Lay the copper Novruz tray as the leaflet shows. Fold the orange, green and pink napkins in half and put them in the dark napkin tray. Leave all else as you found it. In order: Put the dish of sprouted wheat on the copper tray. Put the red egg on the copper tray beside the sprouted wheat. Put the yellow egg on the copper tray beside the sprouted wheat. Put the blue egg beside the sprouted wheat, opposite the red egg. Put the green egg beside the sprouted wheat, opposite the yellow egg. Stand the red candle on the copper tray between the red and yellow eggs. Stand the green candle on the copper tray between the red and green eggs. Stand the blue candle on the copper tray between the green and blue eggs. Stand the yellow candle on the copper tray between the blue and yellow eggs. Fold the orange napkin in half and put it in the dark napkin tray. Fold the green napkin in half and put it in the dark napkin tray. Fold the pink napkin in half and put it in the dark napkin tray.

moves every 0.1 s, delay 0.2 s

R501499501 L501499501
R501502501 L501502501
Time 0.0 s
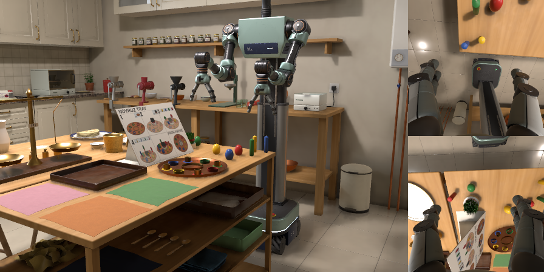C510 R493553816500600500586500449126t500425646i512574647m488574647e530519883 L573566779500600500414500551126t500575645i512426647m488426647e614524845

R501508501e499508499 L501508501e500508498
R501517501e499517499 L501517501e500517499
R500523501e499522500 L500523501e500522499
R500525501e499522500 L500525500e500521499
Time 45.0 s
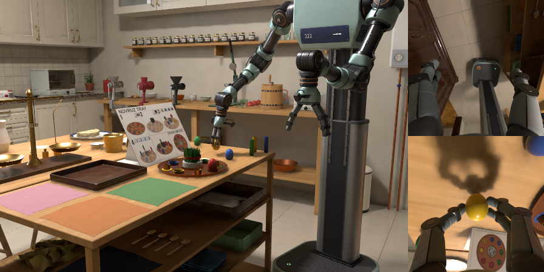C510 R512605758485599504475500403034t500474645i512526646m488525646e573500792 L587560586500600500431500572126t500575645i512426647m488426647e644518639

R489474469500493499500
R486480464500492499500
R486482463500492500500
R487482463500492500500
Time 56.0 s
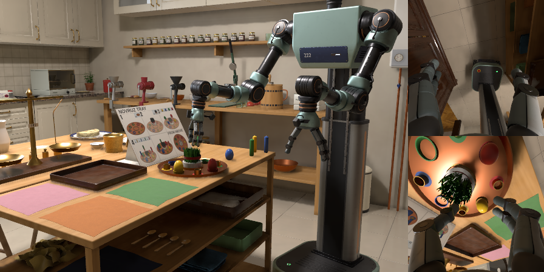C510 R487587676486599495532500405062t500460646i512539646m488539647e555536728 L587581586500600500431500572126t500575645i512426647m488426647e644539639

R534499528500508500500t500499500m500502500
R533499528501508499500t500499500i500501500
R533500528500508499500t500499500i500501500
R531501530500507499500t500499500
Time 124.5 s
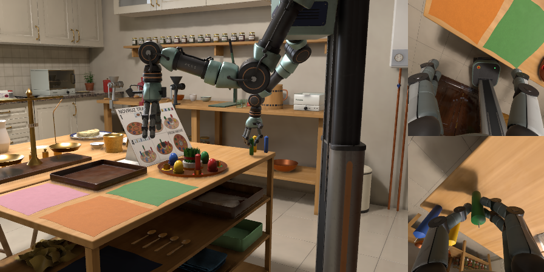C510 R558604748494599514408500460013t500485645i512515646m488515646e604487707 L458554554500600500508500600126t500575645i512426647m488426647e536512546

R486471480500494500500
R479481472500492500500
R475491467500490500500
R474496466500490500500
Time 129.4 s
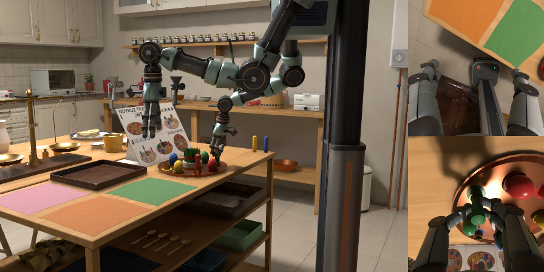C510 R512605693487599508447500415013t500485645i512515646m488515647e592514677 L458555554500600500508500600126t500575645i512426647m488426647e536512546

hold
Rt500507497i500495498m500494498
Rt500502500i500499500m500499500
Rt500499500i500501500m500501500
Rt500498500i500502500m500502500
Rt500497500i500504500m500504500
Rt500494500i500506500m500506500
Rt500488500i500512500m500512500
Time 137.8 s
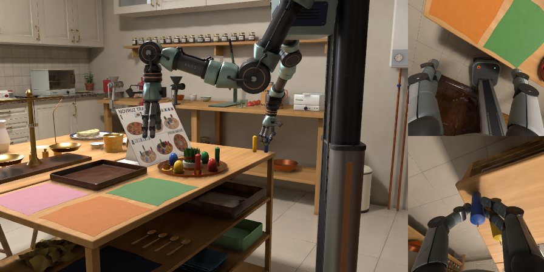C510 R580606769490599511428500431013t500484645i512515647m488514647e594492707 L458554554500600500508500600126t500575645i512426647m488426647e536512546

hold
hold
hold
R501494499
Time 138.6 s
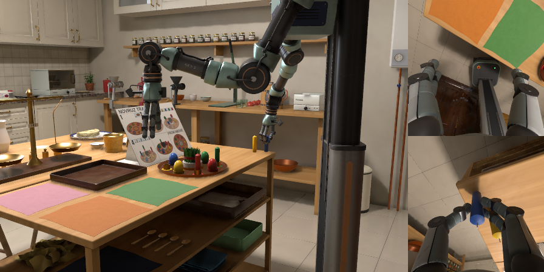C510 R580604769490599511428500431013t500484645i512515646m488514647e597489708 L458555554500600500508500600126t500575645i512426647m488426647e536512546

R488470480
R482480470
R478491465t500509496i500493497m500491497
R477496464t500510496
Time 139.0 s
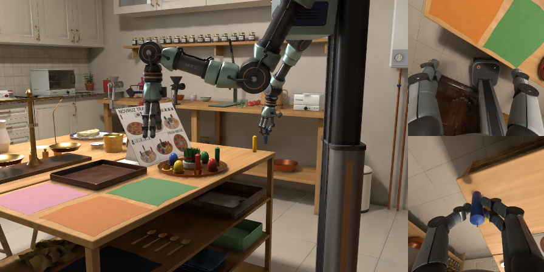C510 R578593766490599511428500431013t500484645i512515646m488514647e606471716 L459554554500600500508500600126t500575645i512426647m488426647e536512546

R476497465
R473497468
R472497472
R467496477
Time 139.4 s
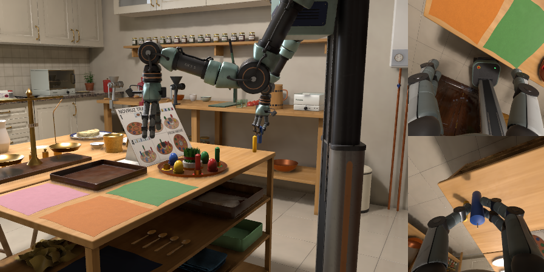C510 R567590751490599511428500431013t500485645i512515646m488514647e605463720 L458555554500600500508500600126t500575645i512426647m488426647e536512546

R463496483
R461497488
R459498491
R461498492
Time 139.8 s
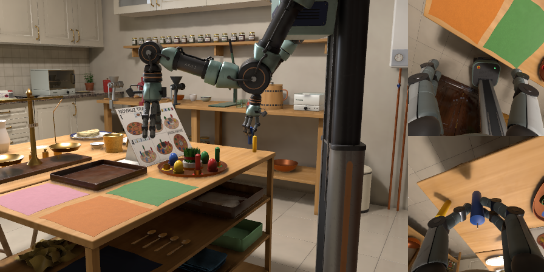C510 R553589741490599511428500431013t500485645i512515646m488514647e604467719 L458554554500600500508500600126t500575645i512426647m488426647e536512546

R461497492
R460497492
R460497492
R460498492
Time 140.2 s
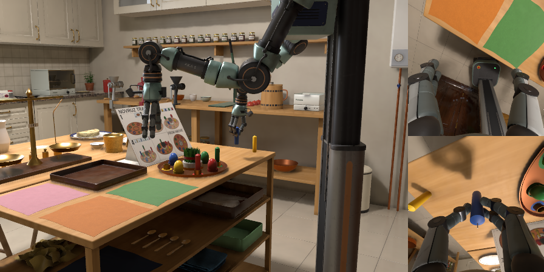C510 R536589738490599511428500431013t500485645i512515646m488514647e600480714 L458554554500600500508500600126t500575645i512426647m488426647e536512546

R460498492
R460497492
R460497492
R461497491
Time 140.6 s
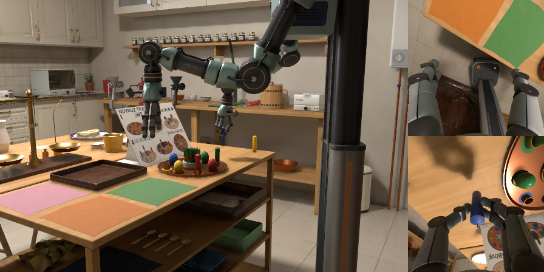C510 R518589735490599510428500431013t500485645i512515646m488514647e591493707 L458554554500600500508500600126t500575645i512426647m488426647e536513546

R462497488
R464497484
R465498480500499500500
R467497477500498500500
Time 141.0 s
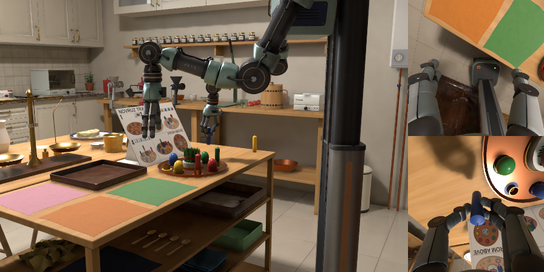C510 R500588731490599510428500431013t500485645i512515646m488514647e577502699 L458554554500600500508500600126t500575645i512426647m488426647e536513546

R468498474501497500500
R470502474
R472507476500498501500
R483517485
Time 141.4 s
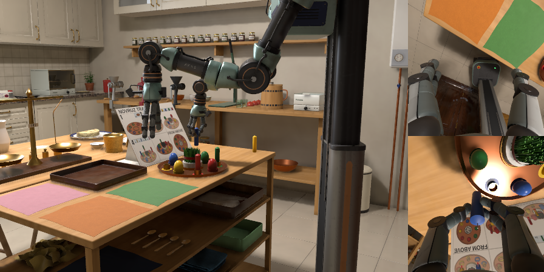C510 R486588722490599510429500429013t500485645i512515646m488514647e564507691 L458554554500600500508500600126t500575645i512426647m488426647e536513546

R494524493
R500520497
R501511499t500510496i500492497m500490496
R502505500
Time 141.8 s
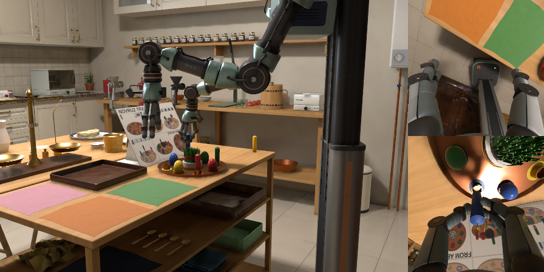C510 R477595715489599510431500428013t500485645i512515646m488514647e554509683 L458555554500600500508500600126t500575645i512426647m488426647e536513546

R501500499
Rm500491497
hold
hold
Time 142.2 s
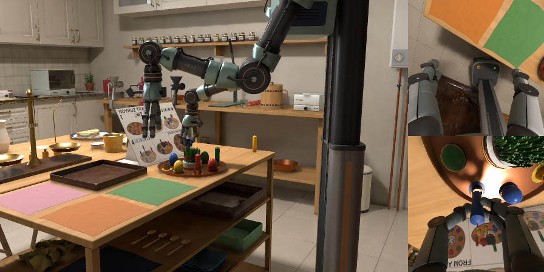C510 R477599715489599510431500428013t500485645i512515646m488513647e552509682 L459554554500600500508500600126t500575645i512426647m488426647e536513546

R501500499
R501501499
R500501499501499500500
R500502499
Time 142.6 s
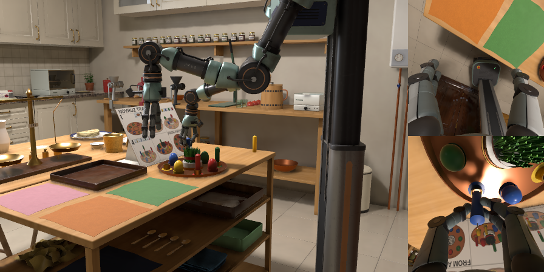C510 R477599715489599510431500428013t500485645i512515646m488513647e552509682 L458555554500600500508500600126t500575645i512426647m488426647e536513546

R501503499
R502503499
R501502499
R501503499
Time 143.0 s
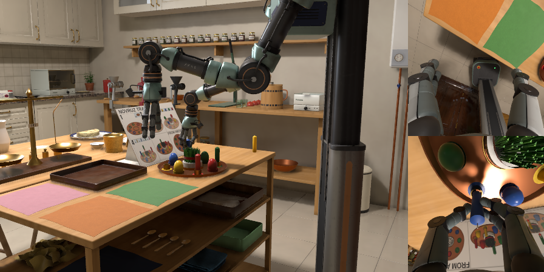C510 R477600715489599511431500427013t500485645i512515646m488513647e551509681 L458555554500600500508500600126t500575645i512426647m488426647e536513546

R501503500
R501503499
R501502499
R501502499
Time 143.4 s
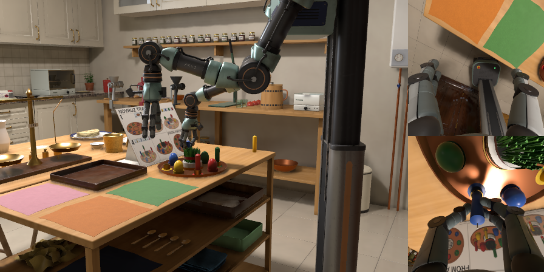C510 R477602715489599511431500427013t500485645i512515646m488513647e549508681 L458554554500600500508500600126t500575645i512426647m488426647e536513546

R501503499
R501503499
R501503499
R501503499
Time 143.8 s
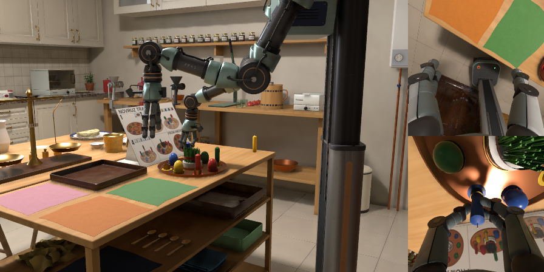C510 R477604715489599511431500427013t500485645i512515646m488513647e548508680 L458554554500600500508500600126t500575645i512426647m488426647e536513546

R501502499
hold
R502500499
hold
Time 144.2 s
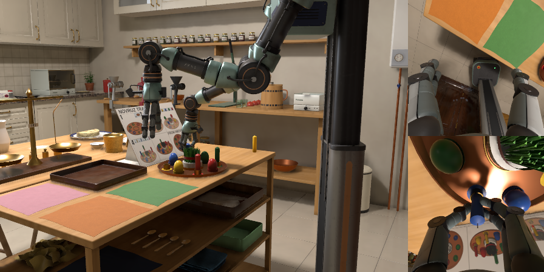C510 R477606715489599511431500427013t500485645i512515646m488514647e546507680 L458554554500600500508500600126t500575645i512426647m488426647e536513546

R501498499
hold
hold
hold
hold
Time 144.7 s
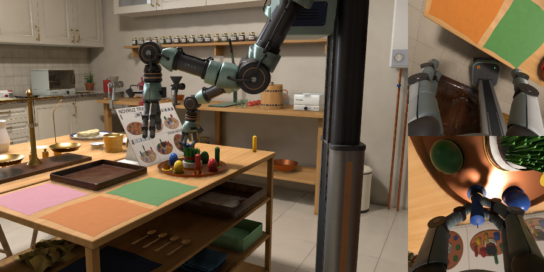C510 R477606715489599511431500427013t500485645i512515646m488514647e546508680 L458555554500600500508500600126t500575645i512426647m488426647e536513546

hold
Rt500509497i500493498m500492497
R501499499t500504499i500497499m500497499
Rt500499500i500501500m500501500
Rt500498500i500502500m500502500
Rt500497500i500503500m500503500
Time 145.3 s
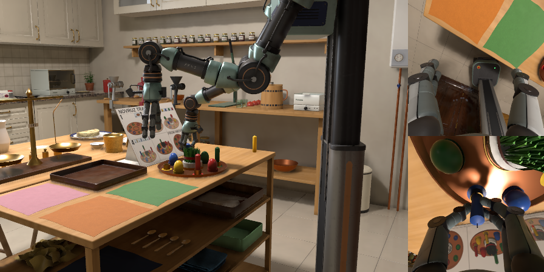C510 R477606715489599511431500427014t500484645i512515646m488514647e546508680 L458554554500600500508500600126t500575645i512426647m488426647e536513546

Rt500496500i500504500m500504500
Rt500490500i500511500m500512500
Rt500490500m500512500
hold
hold
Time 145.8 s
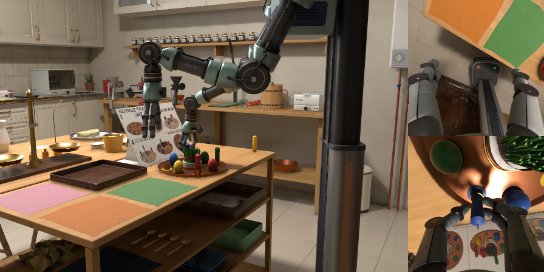C510 R477606715489599511431500427026t500478646i512521646m488520647e546508680 L458555554500600500508500600126t500575645i512426647m488426647e536513546

hold
Rt500499500
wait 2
R502494499
R502488499
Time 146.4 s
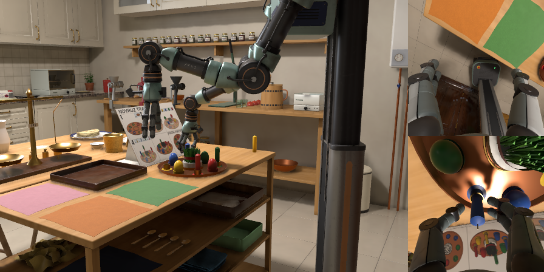C510 R477606715489599511431500427041t500471646i512528646m488529647e546508680 L458554554500600500508500600126t500575645i512426647m488426647e536513546

R502478499
R503469499
R506462501
R511461504499501499500t500499500i500501501
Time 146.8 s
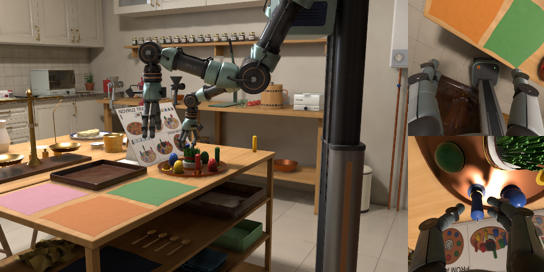C510 R477601715489599511431500427041t500470646i512528646m488529647e550509681 L458555554500600500508500600126t500575645i512426647m488426647e536513546

R521472511499504499500
R531486518500506500500t500499500i500502500m500501500
R537495523500507500500
R538499523500507500500t500499500
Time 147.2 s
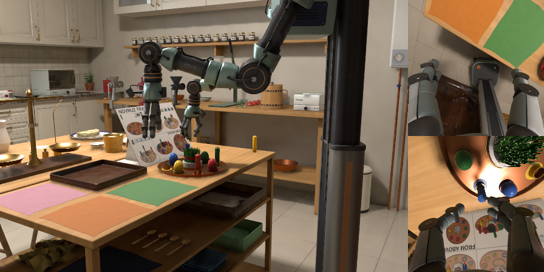C510 R482587717490599511430500429042t500470646i512529647m488529647e562509688 L459555554500600500508500600126t500575645i512426647m488426647e536513546

R539500523500507500500i500501500
R538500522499507500500t500498500i500501500m500502500
R537499522499507500500i500501500
R538499523500507500500i500502500
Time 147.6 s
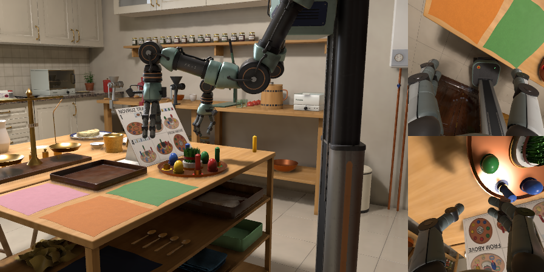C510 R498586727491599512423501437044t500469646i512530647m488530647e576503698 L459554554500600500508500600126t500575645i512426647m488426647e536513546

R538500523500507500500i500501500
R537500522500506500500t500499500i500501500
R538499521500506500500
R538499521500506500500i500501500m500501500
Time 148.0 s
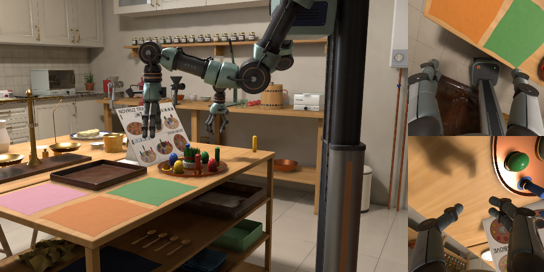C510 R514586737492599512416500445047t500468646i512531647m488531647e586495706 L458554554500600500508500600126t500575645i512426647m488426647e536513546

R539499521500506500500
R539499521500506500500t500499500i500501500
R539499520500505500500
R539499520500505500500t500499500i500501500m500501500
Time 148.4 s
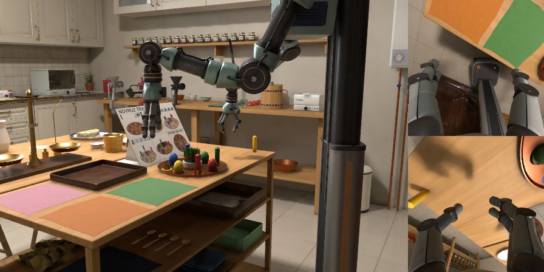C510 R530587747493599513412500453048t500467646i512532647m488532647e594483714 L458554554500600500508500600126t500575645i512426647m488426647e536513546

R538499520500505500500
R539499521500506500500t500499500i500501500
R539499521501506500500
R538499520501505500500
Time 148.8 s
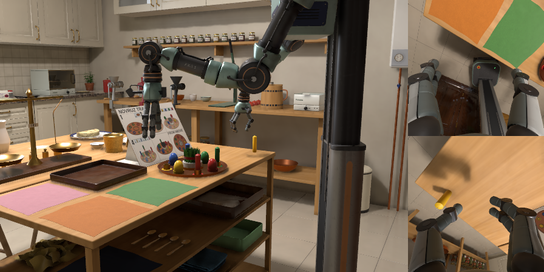C510 R546587757494599513408500460050t500466646i512533647m488533647e598473718 L458554554500600500508500600126t500575645i512426647m488426647e536512546

R533503517500505500500
R525506514500504500500
R514508508
R505508503
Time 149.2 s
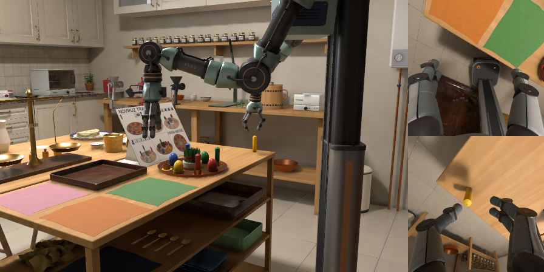C510 R562588766495599514405500468051t500466646i512533647m488533647e600470719 L458554554500600500508500600126t500575645i512426647m488426647e536512546

R501505500
R501501499
hold
hold
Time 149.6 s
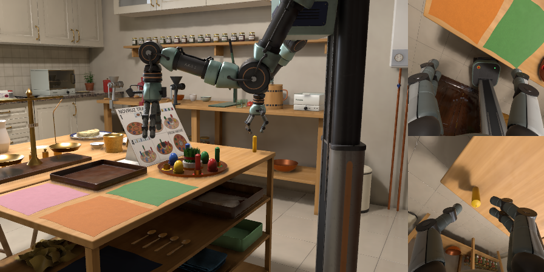C510 R565591768495599514405500469051t500466646i512533647m488533647e601475716 L458554554500600500508500600126t500575645i512426647m488426647e536512546

hold
hold
hold
R501499498
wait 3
R500501499
R500504500t500501500m500499500
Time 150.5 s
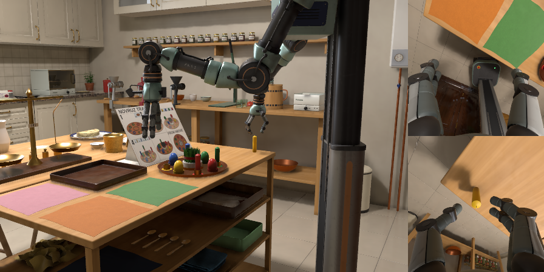C510 R565591768496599514405500470051t500466646i512533647m488533647e601475716 L458554554500600500508500600126t500575645i512426647m488426647e536512546

R500510502t500504499i500497499m500496499
R501515503t500503500i500497500m500498500
R500517503t500503500m500497500
R500517503i500498500
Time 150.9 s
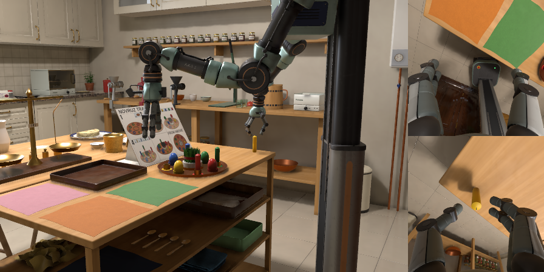C510 R565595769495599514405500469047t500468645i512532646m488531647e600479714 L458554554500600500508500600126t500575645i512426647m488426647e536512546

R500517503t500502500m500497500
R501517503t500506499i500496499m500495499
R501512502t500501500i500499500m500498500
R500507500m500501500
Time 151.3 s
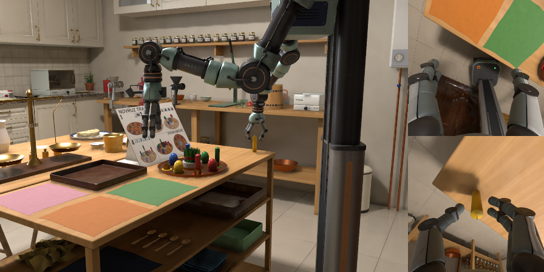C510 R565603771495599514405500470042t500470645i512530646m488528647e592490709 L458554554500600500508500600126t500575645i512426647m488426647e536512546

Ri500500501
R501500499
hold
hold
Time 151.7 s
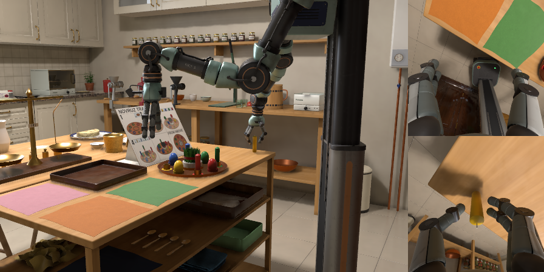C510 R565606771496599514405500469040t500471645i512529646m488528647e585494707 L458555554500600500508500600126t500575645i512426647m488426647e536513546

Rt500504500i500496500m500496500
Ri500495500m500495500
Rt500504500i500495500m500495500
Rt500504500i500495500m500495500
Rt500504500i500495500m500495500
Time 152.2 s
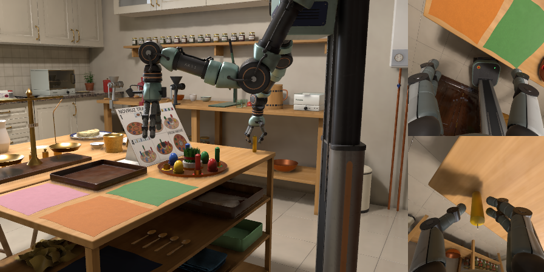C510 R565606771496599514405500470035t500474645i512526647m488525647e585494707 L458554554500600500508500600126t500575645i512426647m488426647e536512546

Rt500504500i500495500m500495500
Rt500504500i500495500m500495500
Rt500504500i500495500m500495500
Rt500504500i500495500m500495500
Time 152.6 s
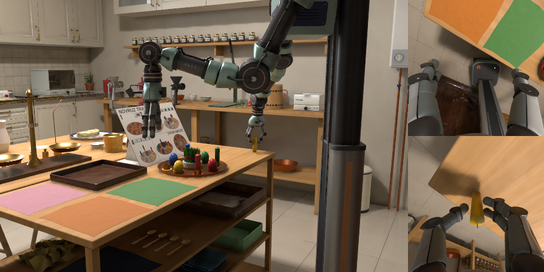C510 R565606771496599514405500470024t500479645i512520647m488519647e585494707 L458554554500600500508500600126t500575645i512426647m488426647e536512546

Rt500504500i500495500m500495500
Rt500499500i500495500m500499500
Rt500501499i500499499m500498499
Rt500505498i500497498m500496498
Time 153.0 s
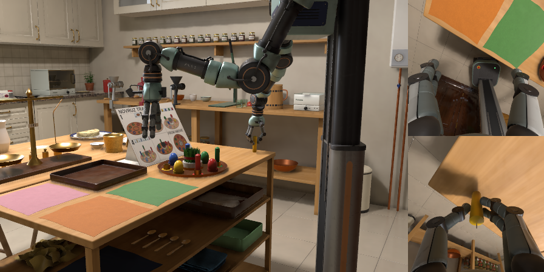C510 R565606771496599514405500470016t500482645i512515647m488515647e585494707 L458554554500600500508500600126t500575645i512426647m488426647e536512546

Rt500510497i500495498m500493498
Rt500509497m500495498
Rm500494498
Ri500494498
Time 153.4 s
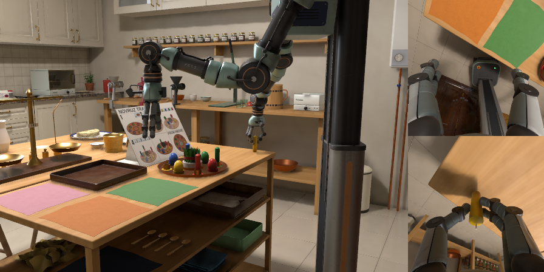C510 R565606771496599514405500470014t500483645i512513646m488514646e585494707 L458554554500600500508500600126t500575645i512426647m488426647e536513546

hold
hold
R501493499m500493498
R501487499
R501478499t500508497i500493497m500493497
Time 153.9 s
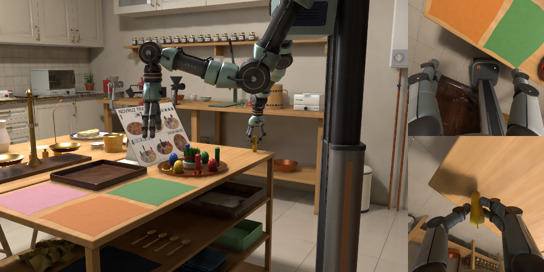C510 R565606771496599514405500470014t500483645i512513647m488514647e585494707 L458554554500600500508500600126t500575645i512426647m488426647e536512546

R499470497
R493466490500498500500t500509497m500492497
R485468482500495500500t500510496i500493497
R477476475500492500500
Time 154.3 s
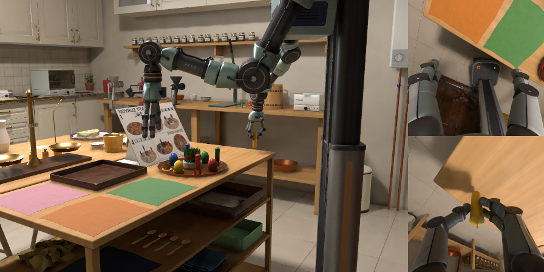C510 R564598771496599514405500470013t500483645i512513646m488514646e595486712 L458554554500600500508500600126t500575645i512426647m488426647e536512546

R471484471500491500500
R469487470500491501500
R470488470499490501500
R470488470499490500500
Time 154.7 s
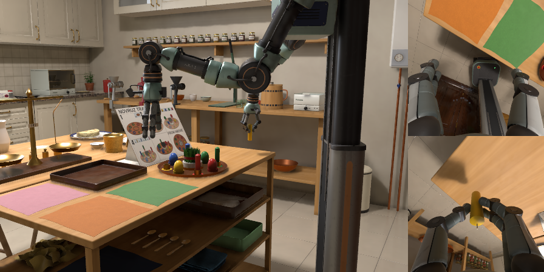C510 R555588762495599515408501460013t500484645i512513646m488514646e600472718 L458555554500600500508500600126t500575645i512426647m488426647e536512546

R471488471500490500500
R470489471500490500500
R469489471500490500500
R468490471500491501500
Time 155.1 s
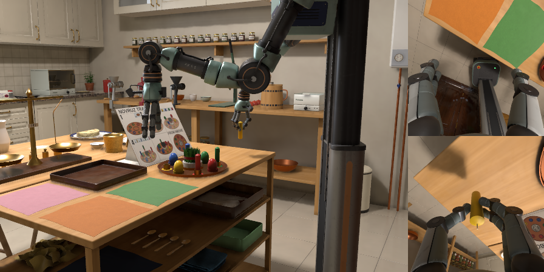C510 R542584749492599513415501447013t500484645i512513646m488514646e598468720 L458554554500600500508500600126t500575645i512426647m488426647e536512546

R468490471499491501500
R469491472499491500500
R468490472500491500500
R467490472500491500500
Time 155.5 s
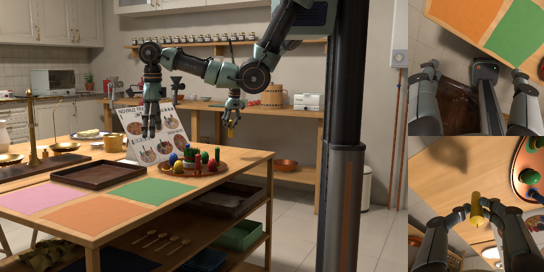C510 R528580737490599512423500436013t500484645i512513646m488514646e596474718 L458555554500600500508500600126t500575645i512426647m488426647e536513546

R467490472500491500500
R468491472500491500500
R468492472501491501500
R468493472501491501500
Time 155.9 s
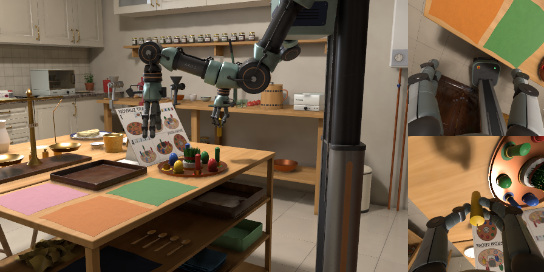C510 R514576725489599510433500426013t500484645i512513646m488514646e593487712 L458554554500600500508500600126t500575645i512426647m488426647e536513546

R468494472500492500500
R467495472500493500500
R466497473500493500500
R466498472500493500500
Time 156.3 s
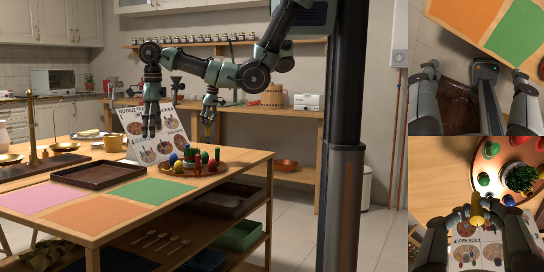C510 R499573714488599509443500418013t500484645i512513646m488514646e584500701 L458554554500600500508500600126t500575645i512426647m488426647e536513546

R466498472500493500500
R466499472501493500500
R466499473501493500500
R467498473500493501500
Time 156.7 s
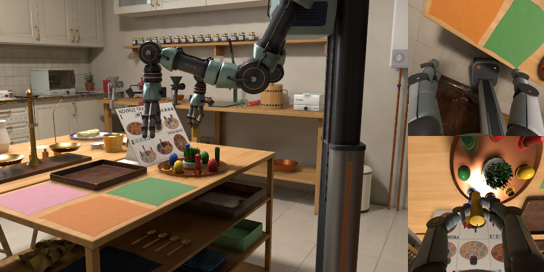C510 R484573702487599507452500412013t500484645i512513646m488514646e571510688 L458554554500600500508500600126t500575645i512426647m488426647e536513546

R467498473500494501500
R467499473500494500500
R467501473500493500500
R472512478500494500500
